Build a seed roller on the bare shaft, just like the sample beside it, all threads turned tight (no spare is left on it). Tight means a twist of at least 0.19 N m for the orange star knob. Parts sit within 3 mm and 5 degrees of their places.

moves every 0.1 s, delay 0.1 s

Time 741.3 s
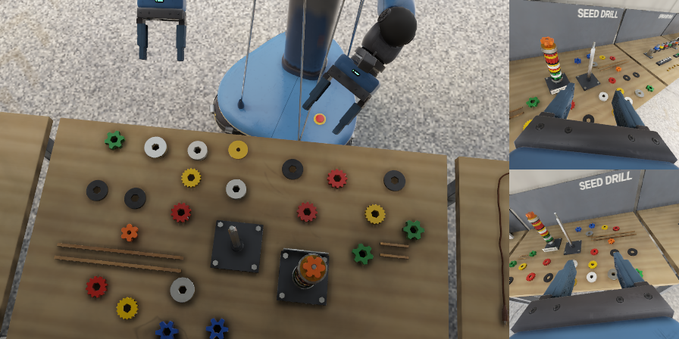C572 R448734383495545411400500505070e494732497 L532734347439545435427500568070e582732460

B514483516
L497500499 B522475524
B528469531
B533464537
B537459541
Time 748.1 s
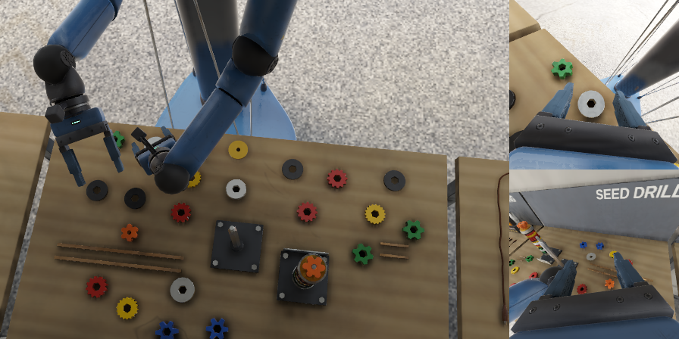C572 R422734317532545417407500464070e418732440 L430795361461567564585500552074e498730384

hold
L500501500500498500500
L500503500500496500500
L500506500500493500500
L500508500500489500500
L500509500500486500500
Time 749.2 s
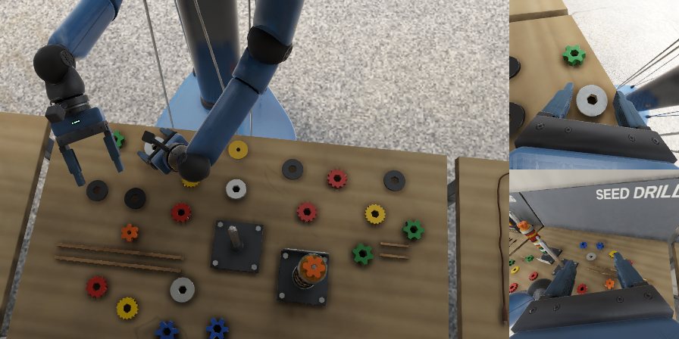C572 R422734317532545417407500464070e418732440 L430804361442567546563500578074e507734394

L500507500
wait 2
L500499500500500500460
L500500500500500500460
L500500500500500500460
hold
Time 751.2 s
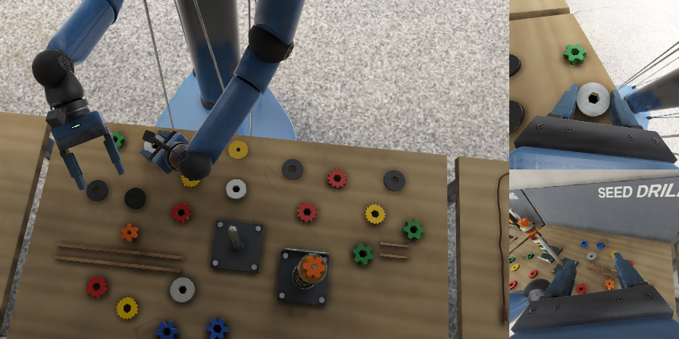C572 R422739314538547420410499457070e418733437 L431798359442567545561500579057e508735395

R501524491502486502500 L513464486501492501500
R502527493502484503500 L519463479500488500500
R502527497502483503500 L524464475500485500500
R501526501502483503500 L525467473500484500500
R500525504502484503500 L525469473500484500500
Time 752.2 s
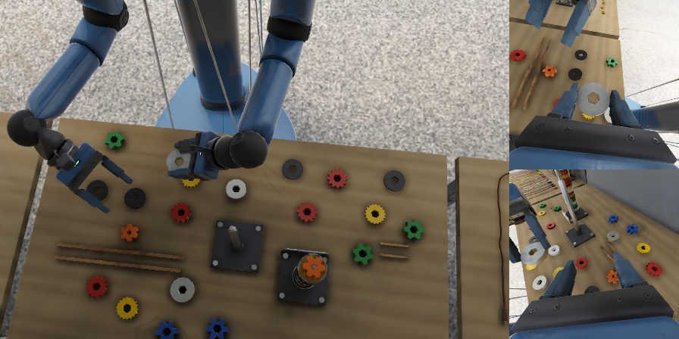C572 R423765315570557458451496413070e413737413 L455765334426567508510500599057e518737406

R500522509502483504500 L523474475500483500500
R499523509502484503500 L523474476500483500500
R499524509502484503500 L523473475500483500500
R499524510502483503500 L524473474500483500500
R500525510502483503500 L525473472500483500500
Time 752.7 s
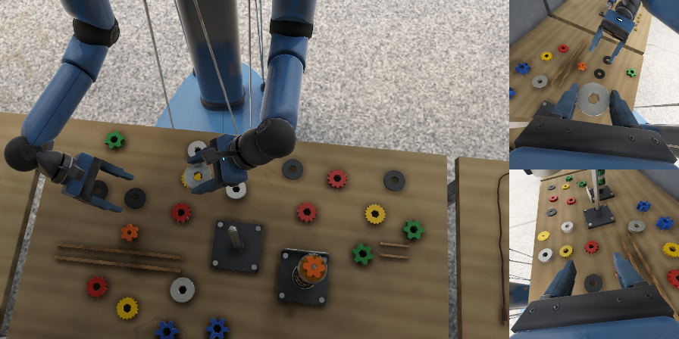C572 R422779320576563484482497402070e409737403 L468750320428567483477500597057e519737404

R500527509502484504500 L526473469499483500500
R499526508502485504500 L526476465499483500500
R499524507502488503500 L525480462500484500500
R500519505501492502500 L521488463500487500500
R500514502501496501500 L515495467500491500500
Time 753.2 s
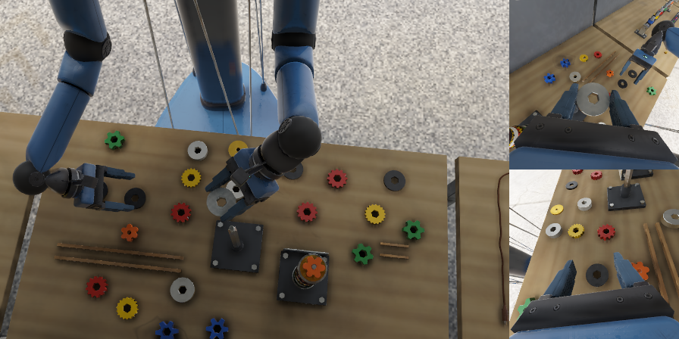C572 R422792324574567505507500400070e406736395 L481738300436567463450500586057e519735393

R499508500 L509500476500494500500
R499505500 L506501485
R500502501 L503501492
L501500496499499500500
hold
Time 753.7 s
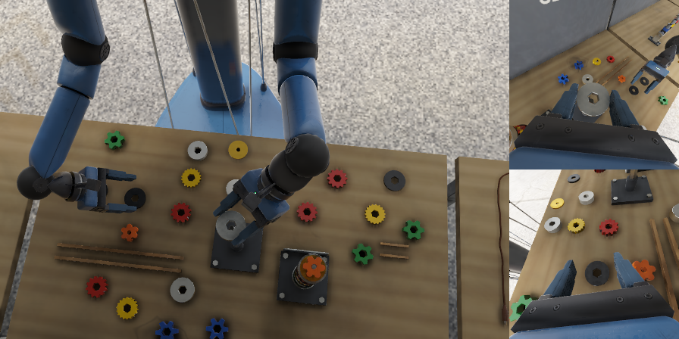C572 R422795324574567506508500400070e405735394 L484739292438567458444500583057e520734388

hold
hold
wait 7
R501499501
hold
hold
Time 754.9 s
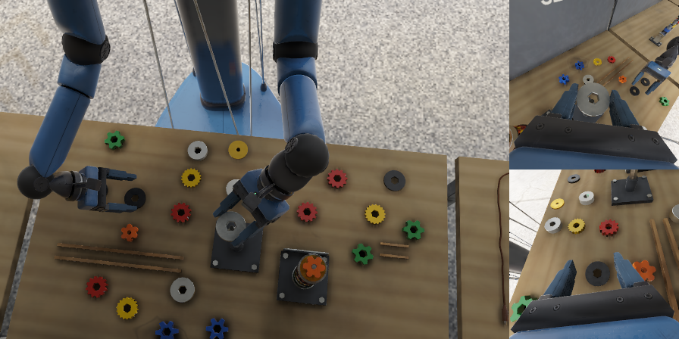C572 R422795325574567506508500400070e406735394 L484739292438567458444500583057e520734388

hold
L501504501
L501510501
L500516500
L500521500
L500521500
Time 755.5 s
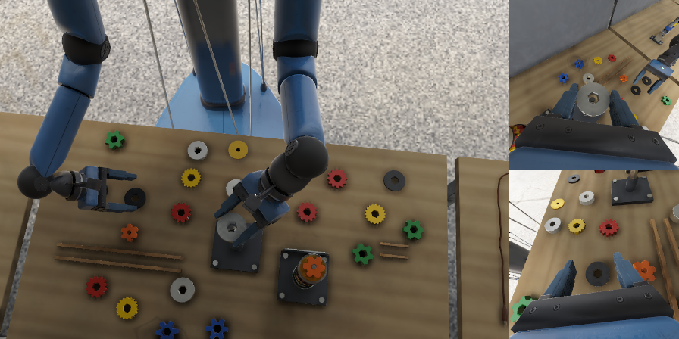C572 R422795325574567506508500400070e406735394 L484744292438567459444500583057e520735391

L500518501
L500519501
L500522500
L500530500
L500539500
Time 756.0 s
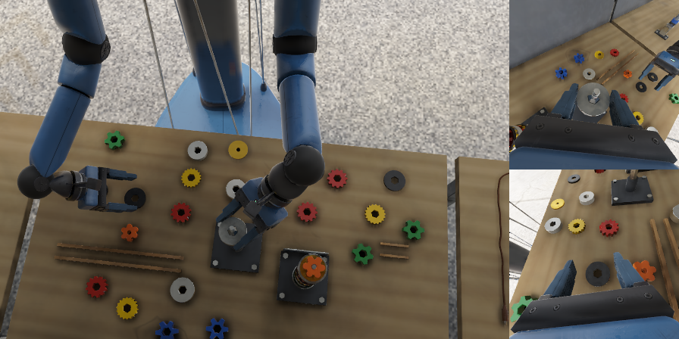C572 R422795325574567506508500400070e406735394 L484757292438567459444500583057e520735395

L500544500
R500501500 L501546500
R500505500500502500500 L501547500
R500510500500504500500 L500545500
R500516500500507500500 L500538500
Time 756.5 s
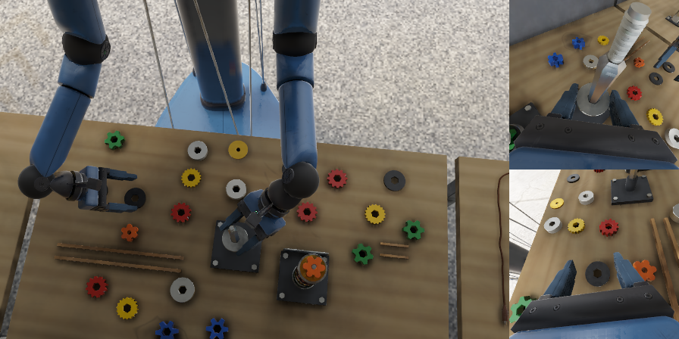C572 R422796325574567504506500400070e406735394 L484782292438567459444500583057e520736396

R500520500500509500500 L500529500
R500518501500506500500 L500519500
R500513500 L500511500
R500507500
L500501500
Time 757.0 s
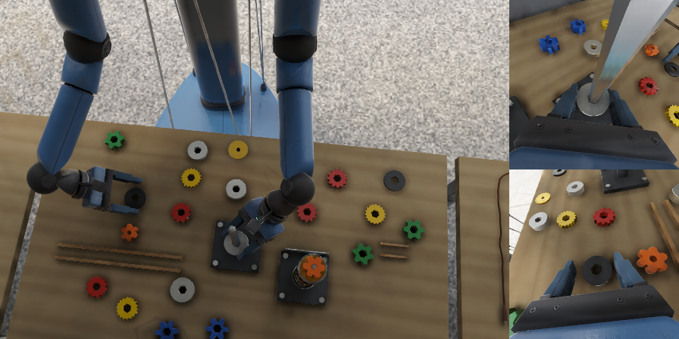C572 R422805325574567497496500400070e406736395 L484795292438567458444500583057e520735394

R500501500
R500501500500500500460 L500500500500500500515
R500501500500500500460
R500501500500500501460 L500499500
hold
R500501500500500500460
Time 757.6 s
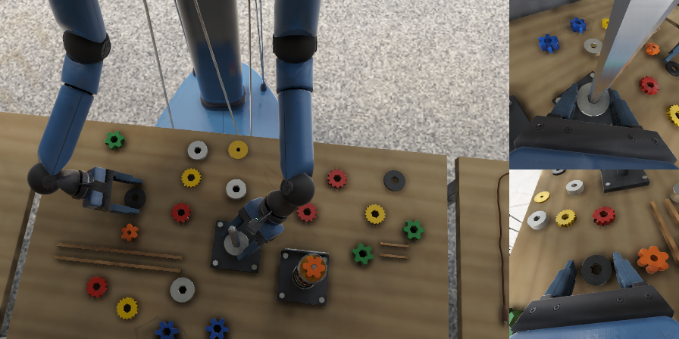C572 R422805325574567497496500400055e406736395 L484794292438567458444500583064e520735394

R500501500500500500490
R501501500500500500490
R501501500500500500490
hold
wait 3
R500495500 L503497502
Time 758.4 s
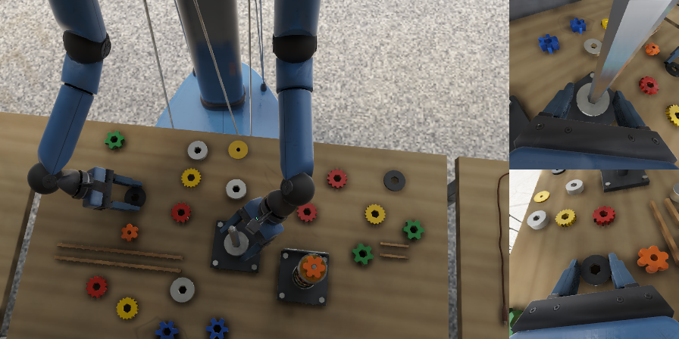C572 R422805325574567497496500400054e406736395 L484794292438567458444500583072e520735394

R501488500 L507493505
R504477498 L515487509
R508467496 L523482512500499500500
R517461492500501500500 L534483513500496500500
R525458488 L542487512500494500495
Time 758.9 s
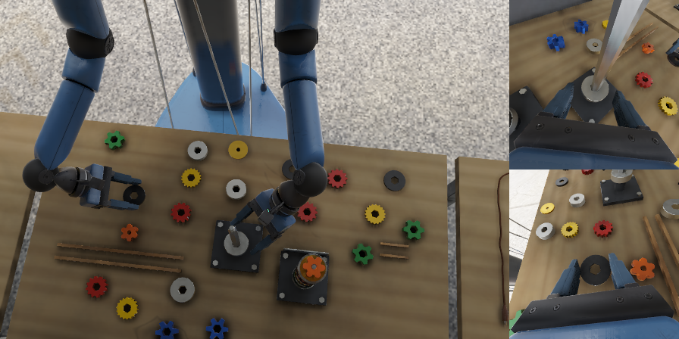C572 R428789322574568496495500400054e408736399 L498787298440567456441500581072e521736401

R530459486500501499500 L547493509500493500500
R532462484500501499500 L550498506500492500500
R533463483500502499500 L551502503500491500500
R533463483 L551502499500490500500
R533463483500501499500 L550502495500490500500
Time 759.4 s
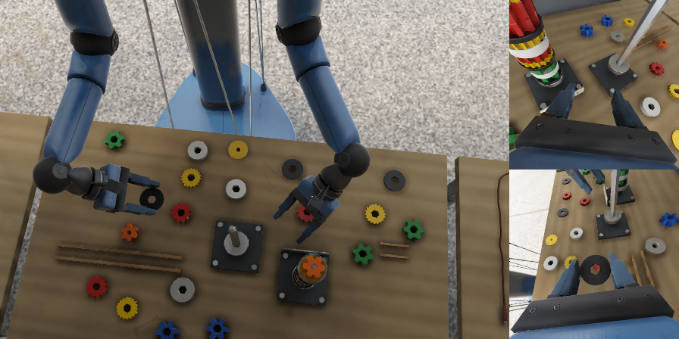C572 R444770314574567495493500400054e410736396 L522786300447566447430500571067e523737404

R533463483500502500500 L550502491501490500500
R533463483 L550502486501490499500
R533463483500502499500 L549503482500490499500
R534464482 L547504480500490500500
R535466482500501500500 L545504480500491500500
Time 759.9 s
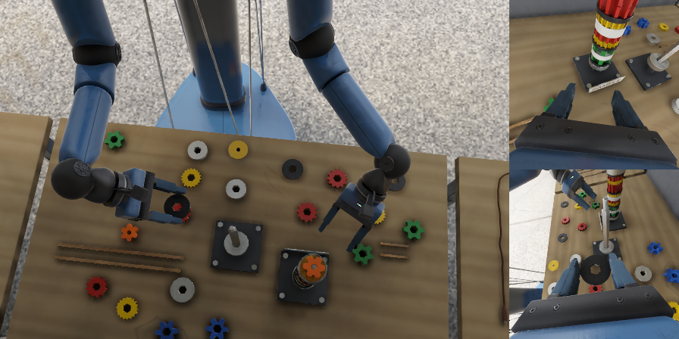C572 R463749304574567493490500401054e414733385 L549788292457567439418499557067e532734394

R537470482499501500500 L538507482500493499500
R539475483499502499500 L529510487500495499500
R538484484 L517511493
R534493486500501500500 L507511497
R525499491 L501508499500499500500
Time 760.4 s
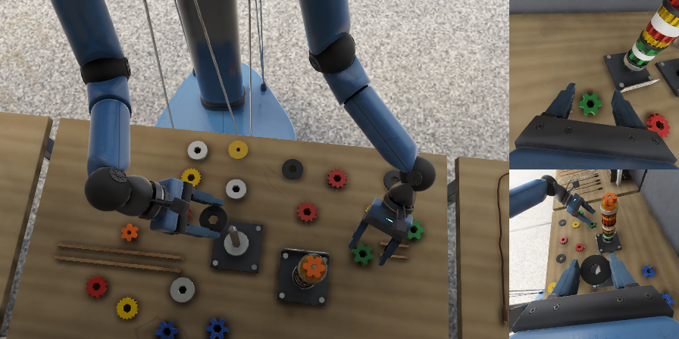C572 R483738295574567491488500401054e422728372 L563793286462567436414500551067e540731385

R515501494 L500504500
R508501497
R504501499
R502500500
hold
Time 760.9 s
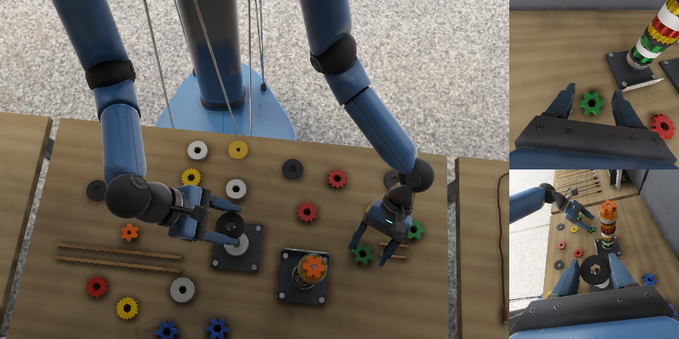C572 R488739293574567491487500401054e424727371 L563794286463567435413500550067e540730385

hold
hold
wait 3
R500505500
R500510500
R500517500500499500500
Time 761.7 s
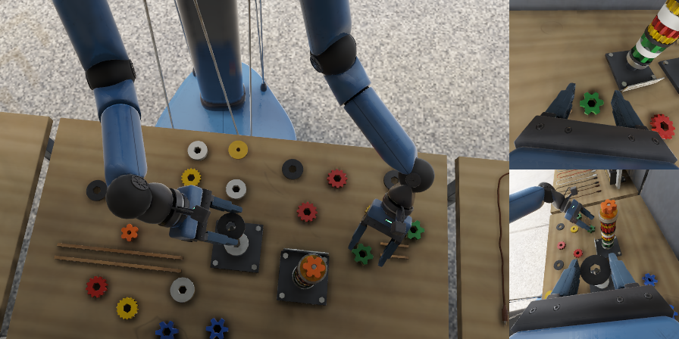C572 R488741293574567491487500401054e423727371 L563794286463567435413500550067e540731385

R500522500
R500521500
R500519500
R500522500
R500527500
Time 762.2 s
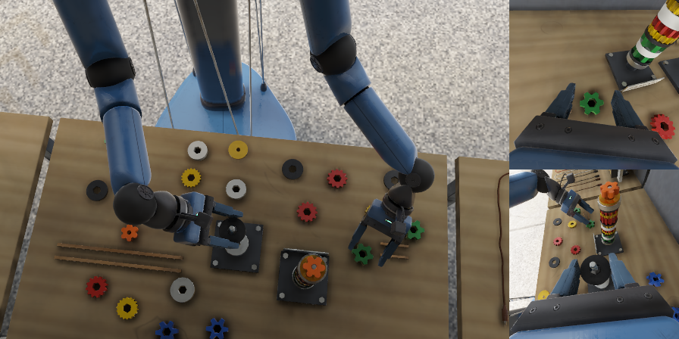C572 R489753293574567491488500401054e423728373 L563794286463567435413500550067e540731385

R499532501
R499535501
R500537500
R500538500 L500501500
R500537500 L499504500
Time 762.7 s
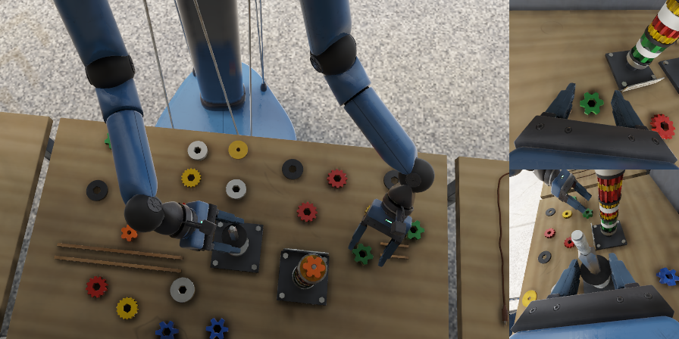C572 R489773293574567491488500401054e422729375 L563795286463567435413500550067e540730385

R500536500 L499509500
R499534500 L500517500500499500500
R499529500 L499522501
R500520500 L499519501500499500500
R500512500 L500512500
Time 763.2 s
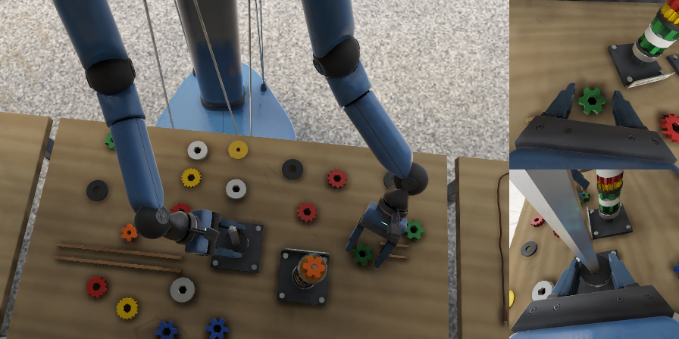C572 R488790293574567491488500401054e423727371 L562803286463567435413500549067e542729382

L500505500
hold
hold
R500500501500500500515 L500500501500500500460
L500500501500500500460
L500500500500500500460
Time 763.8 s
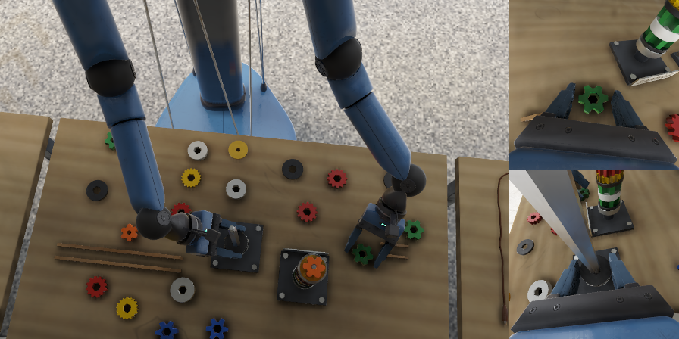C572 R488791293574567491488500401054e424727371 L563805286464567435413500549067e542729381

hold
L500499500500500500460
L500499500500500500490
L500500500500500500490
L500500500500500500490
hold
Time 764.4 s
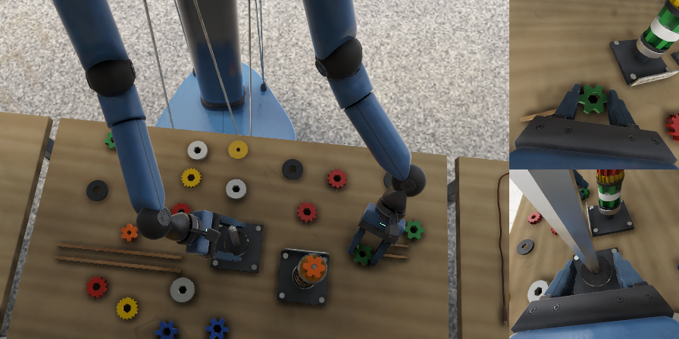C572 R488791293574567491488500401069e423727371 L563805286464567435413500549050e542729381

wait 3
R496496500 L500494501
R491492501 L499486501
R484485504500501500500 L495475502500502500500
R479479508500502500500 L489466505500504500500
R481476520500505500500 L479460509500507500500
